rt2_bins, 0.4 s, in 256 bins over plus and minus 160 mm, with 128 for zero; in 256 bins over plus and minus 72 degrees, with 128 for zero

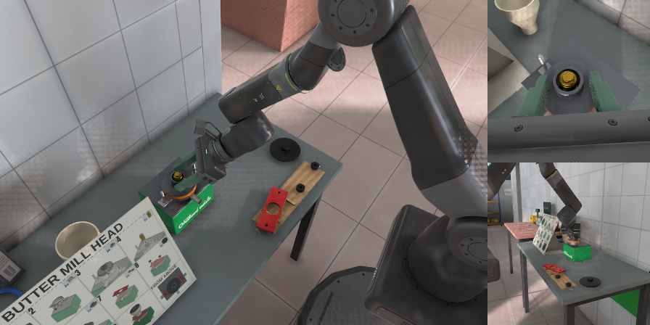R 664 88 142, 60 50 -62, 63 -77 0, 49. Base. Camera 284 481 868, 29 -55 -78, -87 -50 3

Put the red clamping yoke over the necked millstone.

0 103 115 142 119 139 143 92 128 128 128
